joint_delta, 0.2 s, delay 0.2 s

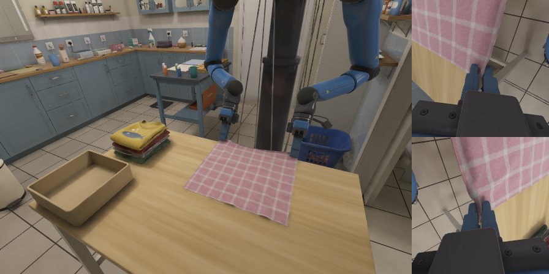R joints -42 -40 129 -25 -64 -42, 292 -138 815, 57 0 -82, 82 0 57, 10. L joints -37 -41 129 -23 -60 -47, 292 153 814, 58 0 -82, -82 0 -58, 10. Torso joints 680. Base. Camera 973 153 1284, -74 -41 -53, -46 89 -5

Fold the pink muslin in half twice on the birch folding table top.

R504502503503497494496 L502501503502496496495 B500500500
